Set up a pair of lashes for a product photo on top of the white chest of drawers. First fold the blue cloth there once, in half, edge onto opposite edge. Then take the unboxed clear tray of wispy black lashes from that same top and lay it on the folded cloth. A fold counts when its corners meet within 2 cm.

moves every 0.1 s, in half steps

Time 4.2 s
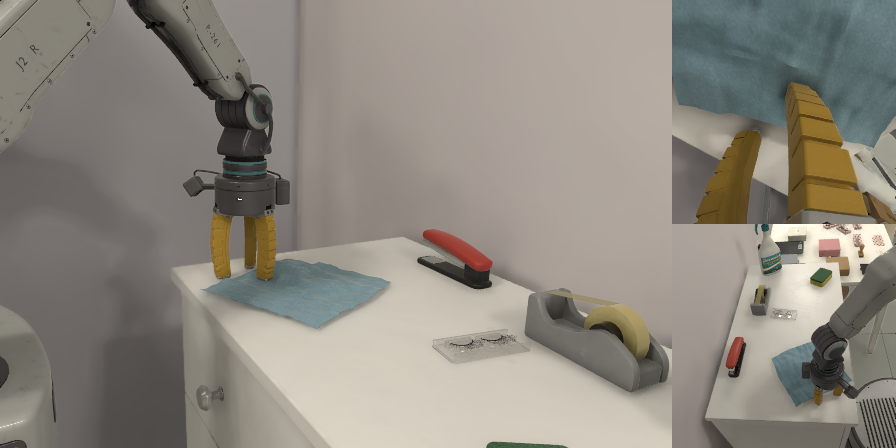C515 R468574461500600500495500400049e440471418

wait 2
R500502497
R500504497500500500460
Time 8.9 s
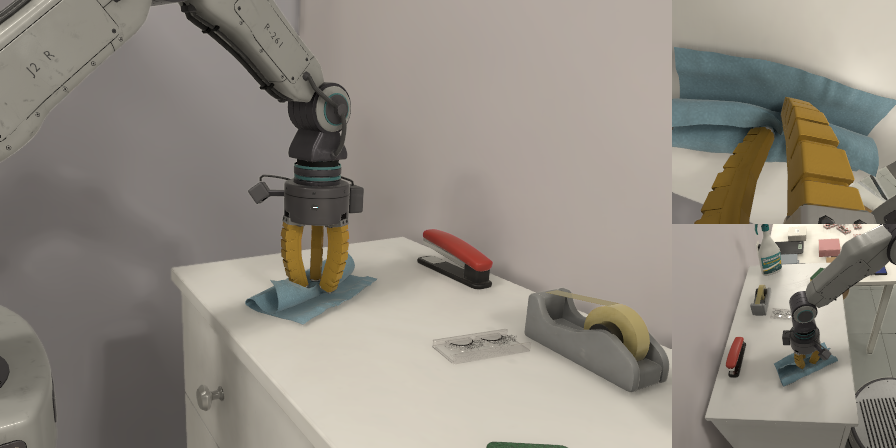C515 R494573444500600500495500400022e453474409

hold
R507498495500500500511
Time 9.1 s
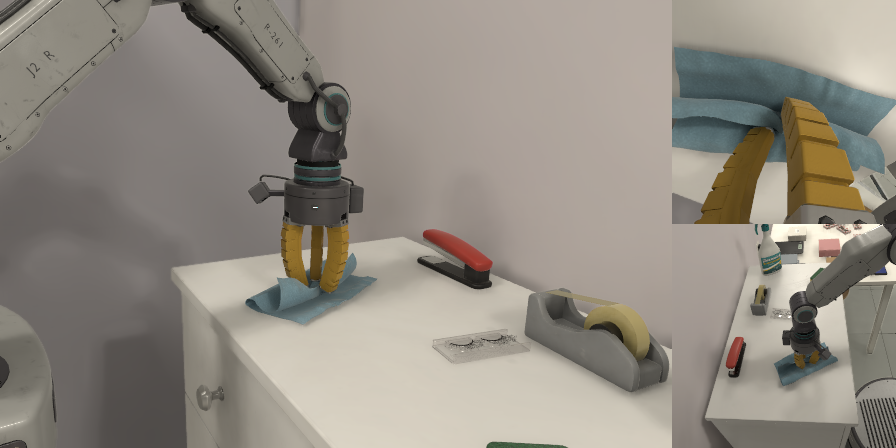C515 R494573444500600500495500400022e453474409

R515498489
R521500484500500500525
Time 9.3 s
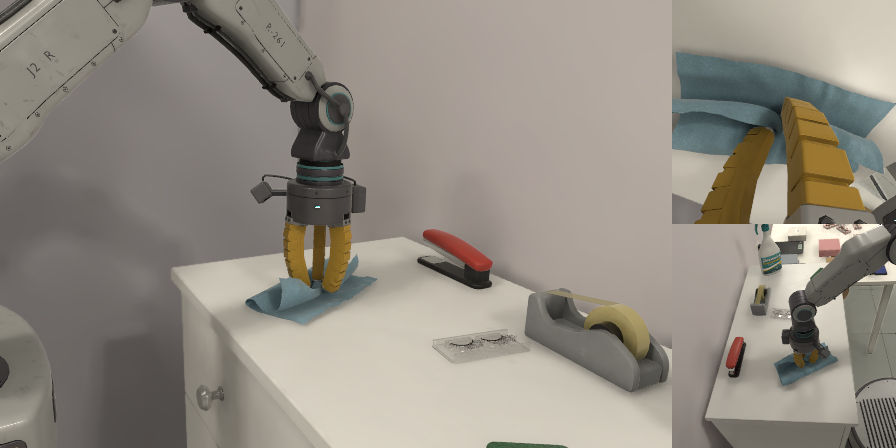C515 R496573443500600500495499400022e454474408

R525500482
R525500482500500500535
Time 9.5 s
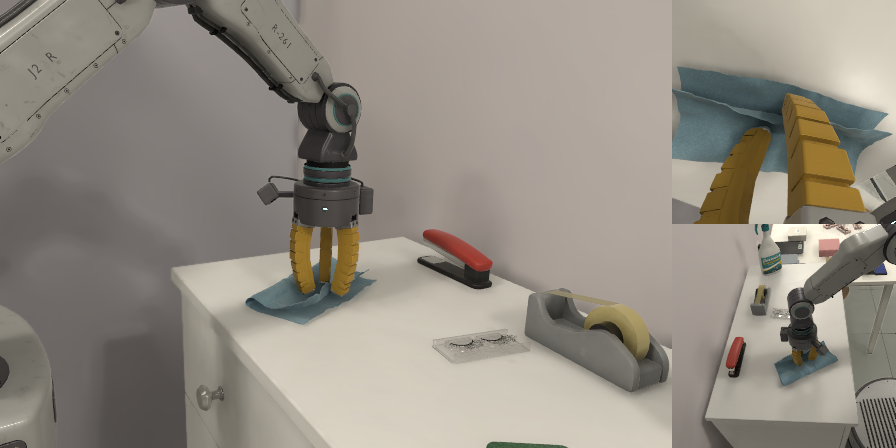C515 R498573441500600500495500400033e456474407

R524500484
R524500484500500500531
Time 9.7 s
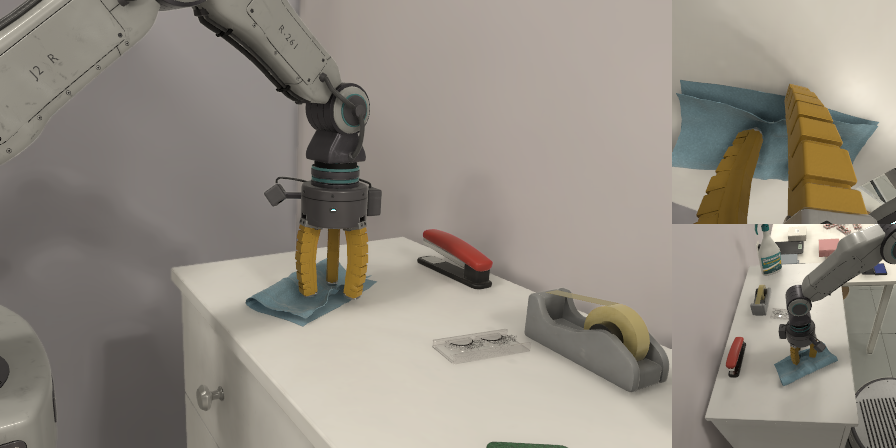C515 R501573440499600500495500400050e457475407

R524500484
R524492484500500500525
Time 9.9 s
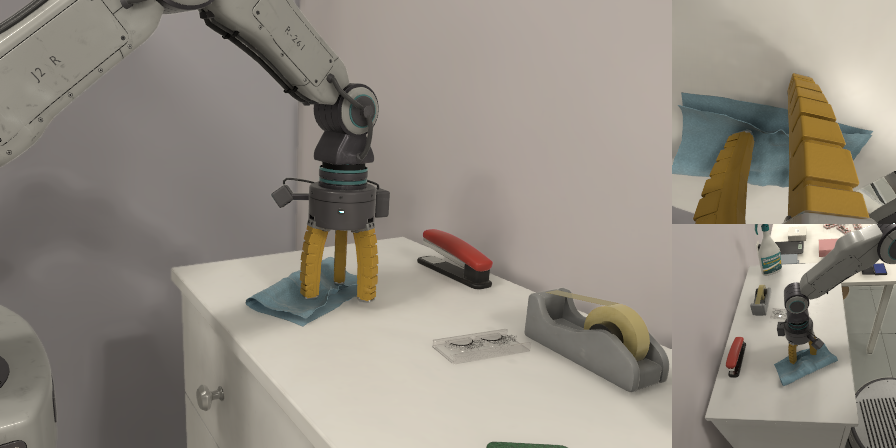C515 R504573438499600499495499400067e458476406

R526476485
R520456488
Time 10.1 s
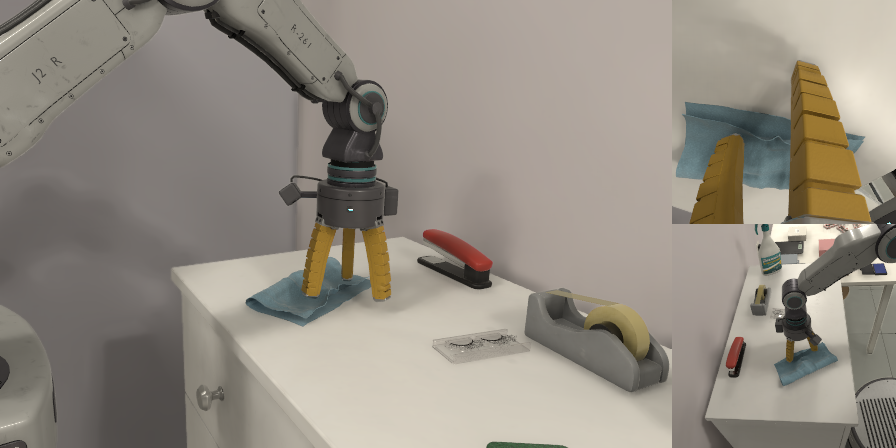C515 R505572437499600499495499400080e459476405

R513438490
R508438494
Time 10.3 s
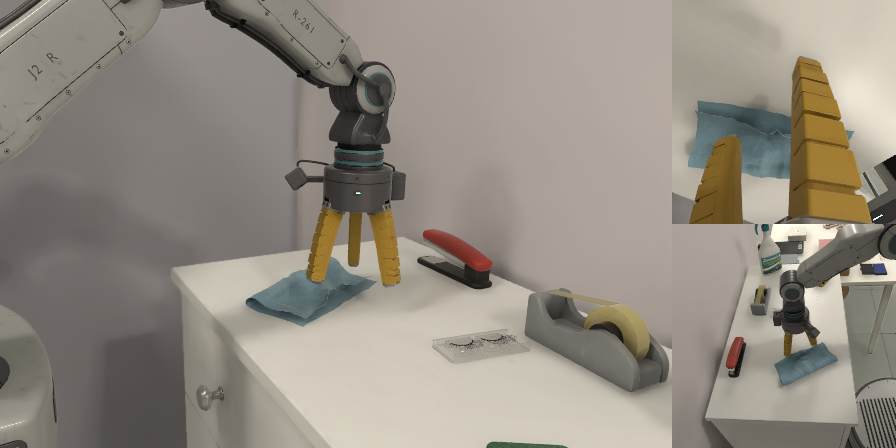C515 R508566436499600500495500400084e458474403

R505454497
R503474497
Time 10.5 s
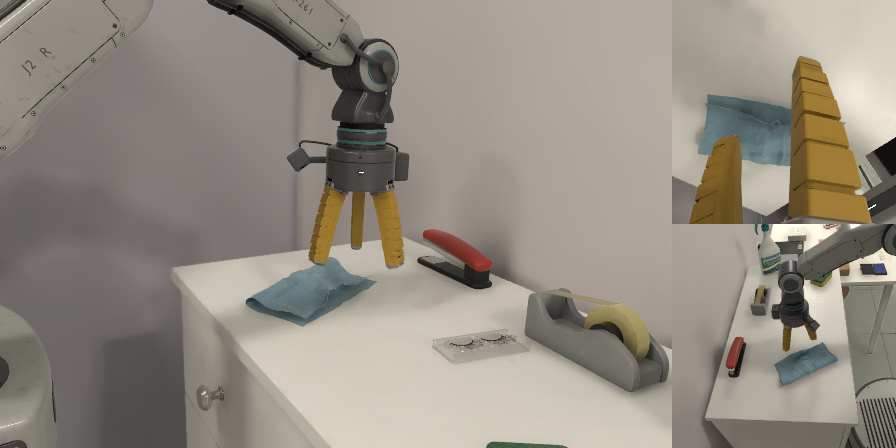C515 R508560435500600500495500400084e457472402

R503488497
hold
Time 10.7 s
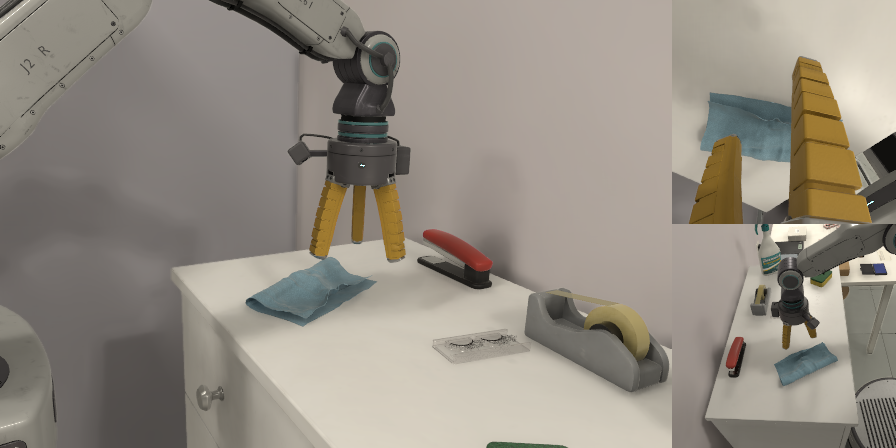C515 R509557435499600500495500400084e457472401

R500500500
hold
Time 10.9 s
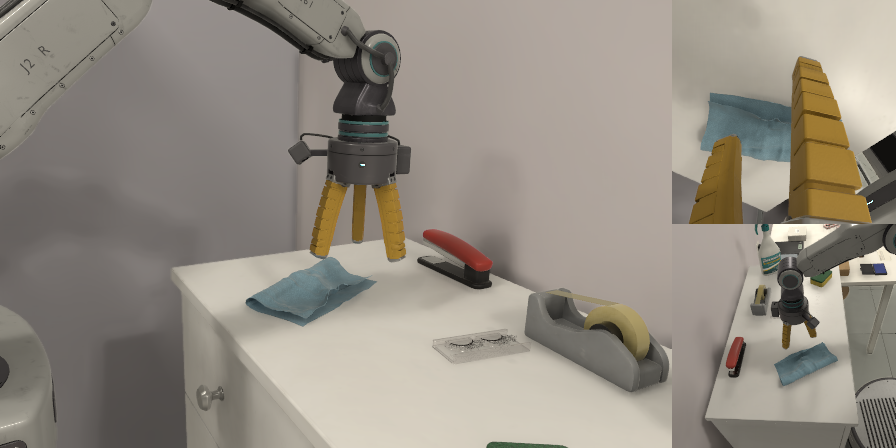C515 R509557435499600500495500400084e457472402

hold
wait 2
R500502500
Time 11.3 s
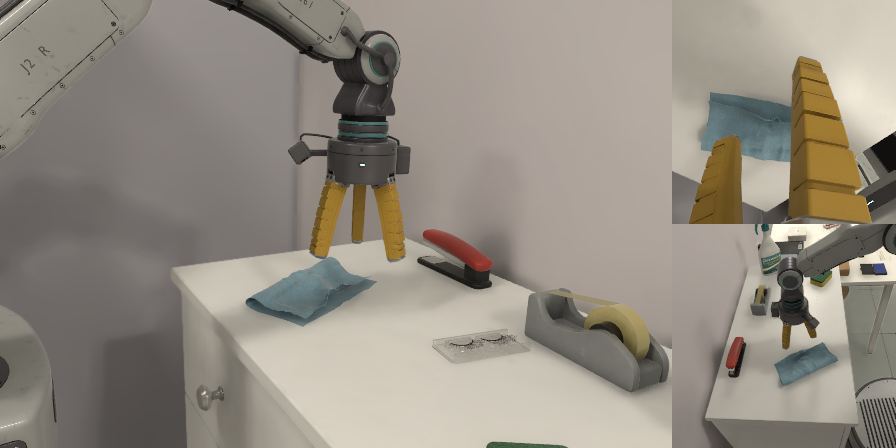C515 R508557435499600500495500400084e457472402

hold
hold
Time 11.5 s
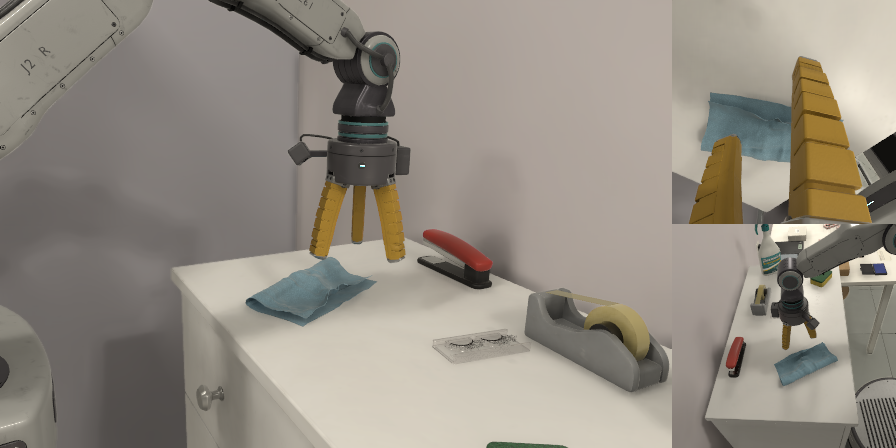C515 R508558435499600500495500400084e457472402

hold
R510500488500496500500
R522502477500492500500
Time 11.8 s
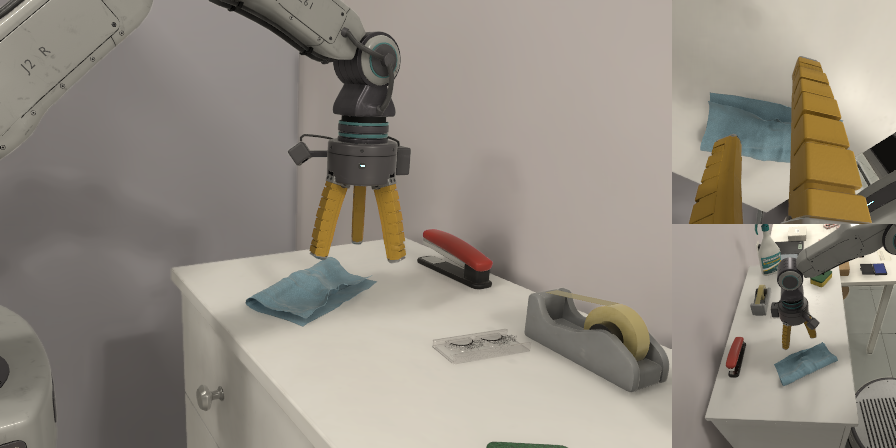C515 R509558435499600500496499400084e457472401

R543506458500486500500
R560508443501480498500
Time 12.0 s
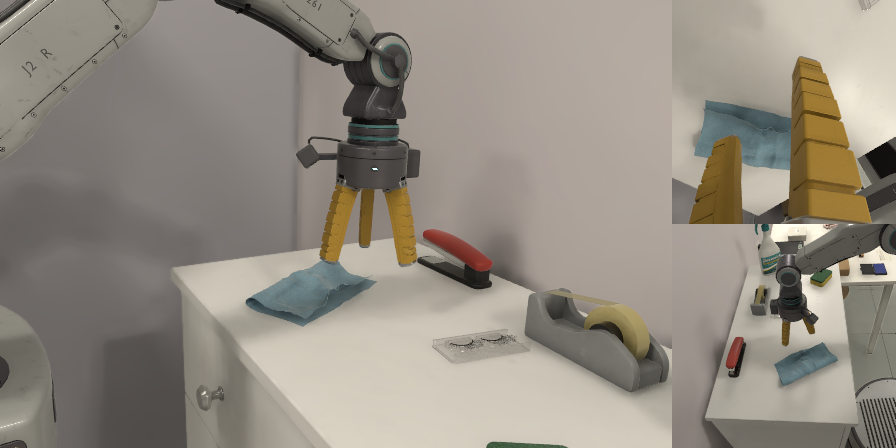C515 R513558431499600500501500400084e460474400

R572512432500478500500
R576512428500476500497
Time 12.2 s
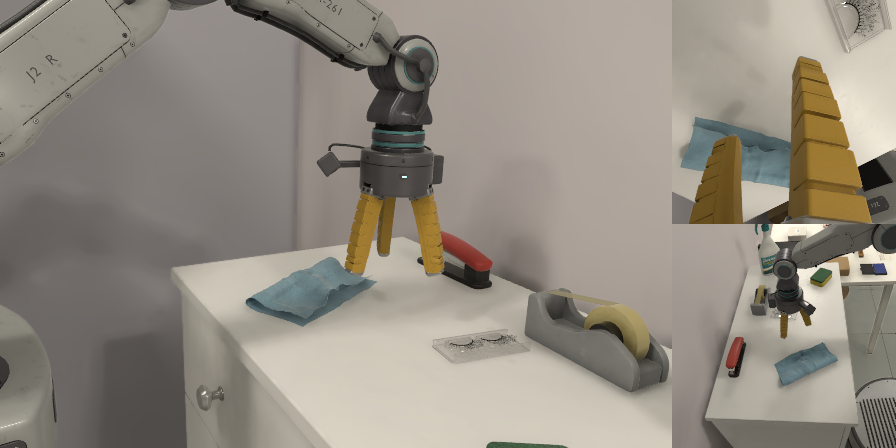C515 R521559424500600500510500400084e464477397

R578512427500474500500
R578510427501474498500
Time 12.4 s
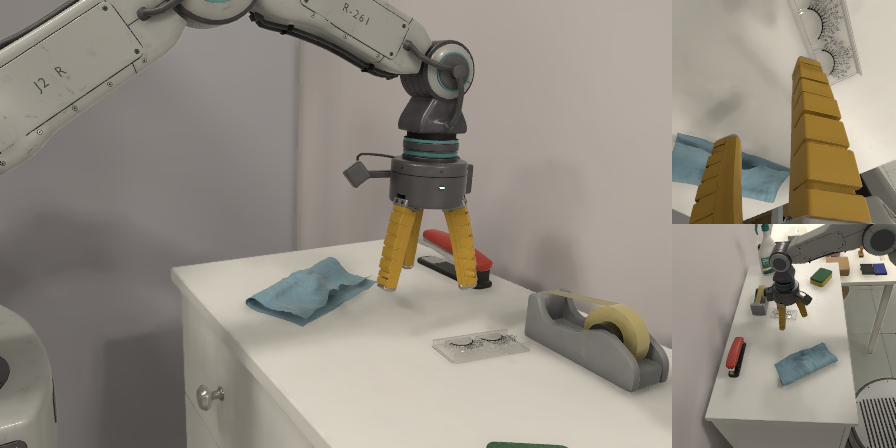C515 R529561416499600500519500402084e470481393

R573510431501476498500
R565510437500478500500
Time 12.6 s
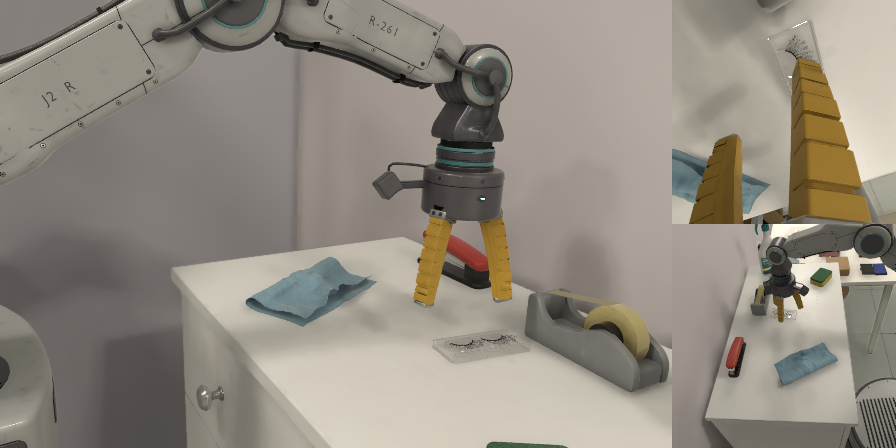C515 R537562408500600500528500404082e475487389

R548508454500484500500
R530506470501490498500
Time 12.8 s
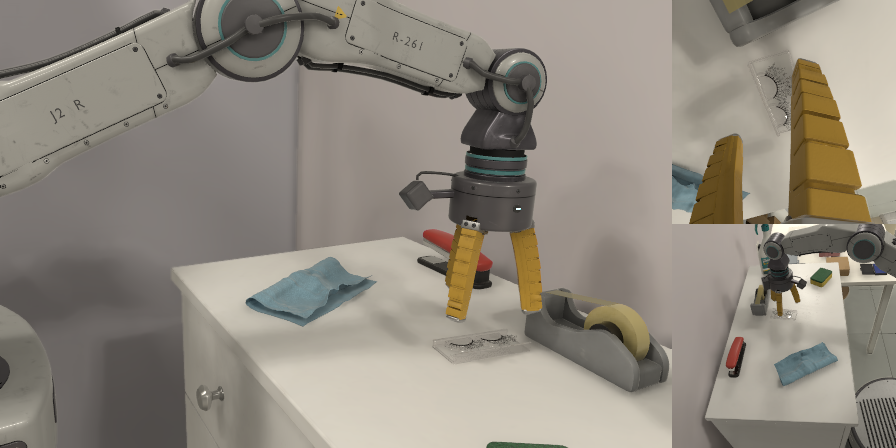C515 R543563403499600500534500406082e479493387

R513500487
hold
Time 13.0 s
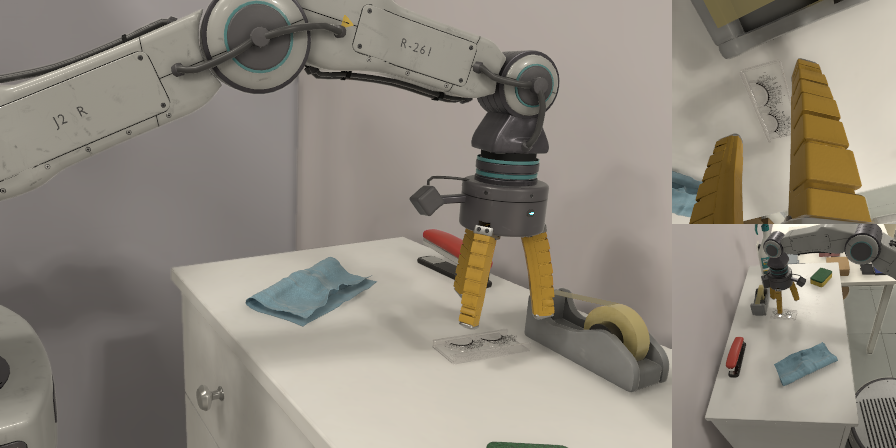C515 R545563401500600500536500407082e480494386

R500500500500500500500
R500500500
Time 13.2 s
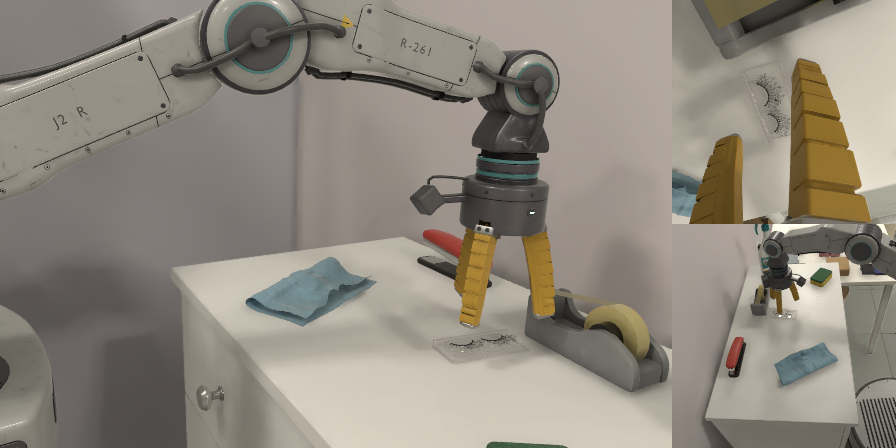C515 R545563401500600500536500407082e480494386

hold
R500502500
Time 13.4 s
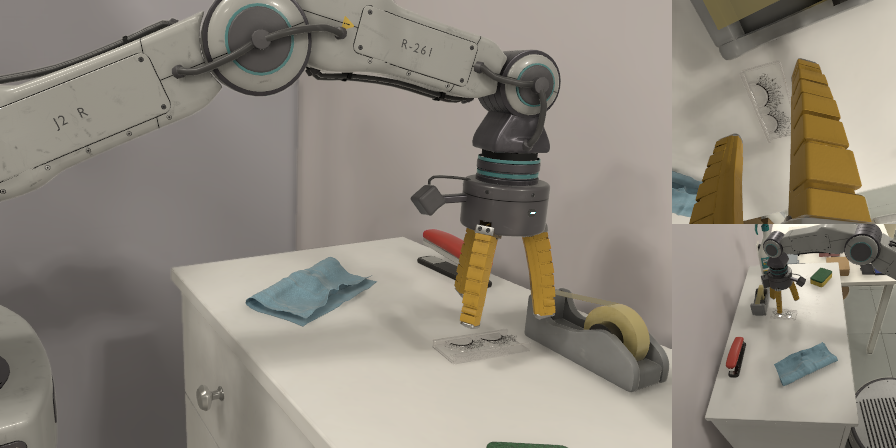C515 R545563401500600500536500407082e481495386

R499512502
R497524500
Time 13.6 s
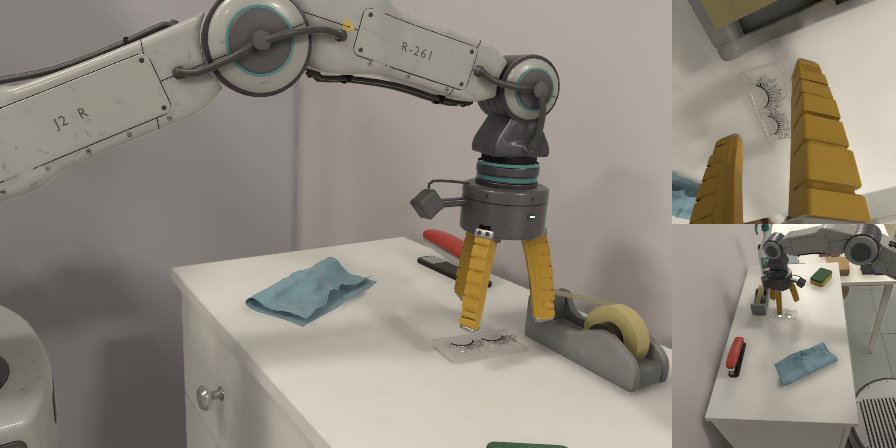C515 R545565401500600500536500407082e481495386

R497538500
R497544500
